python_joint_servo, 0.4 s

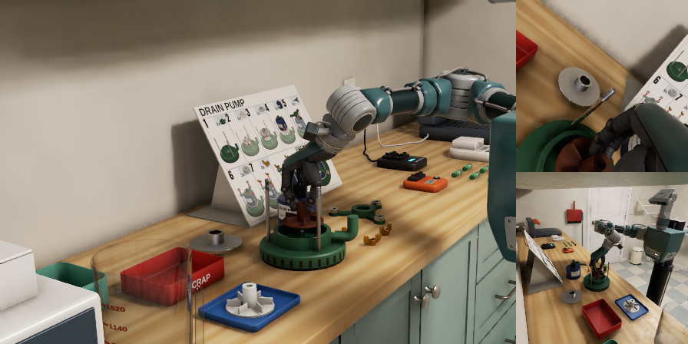R joints 95 34 -90 114 59 -85 81, 535 -12 108, 0 0 -100, 100 0 0, 16, tips 16 30 124, 24 60 125, 7 62 125, -10 40 59, -21 40 54. Torso joints 647. Camera -275 1090 523, 62 -74 -25, -77 -63 -3
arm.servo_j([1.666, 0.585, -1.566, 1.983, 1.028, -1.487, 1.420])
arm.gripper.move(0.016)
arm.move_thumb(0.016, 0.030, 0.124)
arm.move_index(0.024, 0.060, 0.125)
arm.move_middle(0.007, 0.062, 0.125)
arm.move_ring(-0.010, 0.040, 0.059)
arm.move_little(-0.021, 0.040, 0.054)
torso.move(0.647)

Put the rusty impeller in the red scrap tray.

arm.servo_j([1.789, 0.559, -1.452, 1.914, 1.195, -1.580, 1.323])
arm.gripper.move(0.001)
arm.move_thumb(0.017, 0.046, 0.119)
arm.move_index(0.023, 0.053, 0.122)
arm.move_middle(0.006, 0.053, 0.121)
arm.move_ring(-0.010, 0.041, 0.056)
arm.move_little(-0.021, 0.041, 0.051)
torso.move(0.655)
